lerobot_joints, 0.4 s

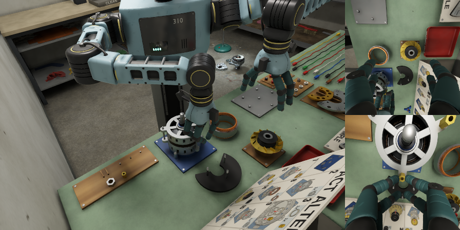R joints 92 6 -92 81 -87 89 127, 458 47 122, 0 0 -100, -60 80 0, 9, tips 18 -13 129, 19 12 128, -19 10 127, -19 -10 127. L joints 127 59 -113 114 -70 91 80, 423 241 220, 0 0 -100, 87 49 0, 110, tips 19 63 131, 19 -63 131, -19 -63 131, -19 63 132. Torso joints 700. Base. Camera 917 -51 611, -76 3 -65, 11 99 -9
{"right_j1.pos": 92.4, "right_j2.pos": 6.4, "right_j3.pos": -92.0, "right_j4.pos": 80.6, "right_j5.pos": -87.4, "right_j6.pos": 88.8, "right_j7.pos": 127.2, "right_grip.pos": 8, "right_thumb_x.pos": 18.2, "right_thumb_y.pos": -13.1, "right_thumb_z.pos": 128.7, "right_index_x.pos": 18.6, "right_index_y.pos": 12.1, "right_index_z.pos": 128.4, "right_middle_x.pos": -18.6, "right_middle_y.pos": 10.1, "right_middle_z.pos": 126.8, "right_ring_x.pos": -18.6, "right_ring_y.pos": -9.9, "right_ring_z.pos": 127.3, "left_j1.pos": 126.9, "left_j2.pos": 59.3, "left_j3.pos": -113.5, "left_j4.pos": 113.8, "left_j5.pos": -70.2, "left_j6.pos": 91.0, "left_j7.pos": 80.4, "left_grip.pos": 98, "left_thumb_x.pos": 19.1, "left_thumb_y.pos": 63.2, "left_thumb_z.pos": 131.4, "left_index_x.pos": 18.6, "left_index_y.pos": -62.8, "left_index_z.pos": 131.3, "left_middle_x.pos": -18.6, "left_middle_y.pos": -62.7, "left_middle_z.pos": 131.4, "left_ring_x.pos": -18.6, "left_ring_y.pos": 62.5, "left_ring_z.pos": 131.6, "t1.pos": 700.5, "forward.pos": 0.0, "left.pos": 0.0, "turn_left.pos": 0.0}

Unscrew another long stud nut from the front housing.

{"right_j1.pos": 92.7, "right_j2.pos": 8.3, "right_j3.pos": -92.3, "right_j4.pos": 81.6, "right_j5.pos": -87.3, "right_j6.pos": 88.3, "right_j7.pos": 160.9, "right_grip.pos": 18, "right_thumb_x.pos": 18.2, "right_thumb_y.pos": -18.5, "right_thumb_z.pos": 131.1, "right_index_x.pos": 18.6, "right_index_y.pos": 18.4, "right_index_z.pos": 130.7, "right_middle_x.pos": -18.6, "right_middle_y.pos": 13.0, "right_middle_z.pos": 130.8, "right_ring_x.pos": -18.6, "right_ring_y.pos": -11.8, "right_ring_z.pos": 131.1, "left_j1.pos": 126.9, "left_j2.pos": 59.3, "left_j3.pos": -113.5, "left_j4.pos": 113.8, "left_j5.pos": -70.2, "left_j6.pos": 91.0, "left_j7.pos": 80.3, "left_grip.pos": 98, "left_thumb_x.pos": 19.0, "left_thumb_y.pos": 63.8, "left_thumb_z.pos": 131.3, "left_index_x.pos": 18.6, "left_index_y.pos": -63.6, "left_index_z.pos": 131.3, "left_middle_x.pos": -18.6, "left_middle_y.pos": -63.5, "left_middle_z.pos": 131.4, "left_ring_x.pos": -18.6, "left_ring_y.pos": 63.2, "left_ring_z.pos": 131.7, "t1.pos": 700.5, "forward.pos": -0.3, "left.pos": 0.0, "turn_left.pos": 0.0}
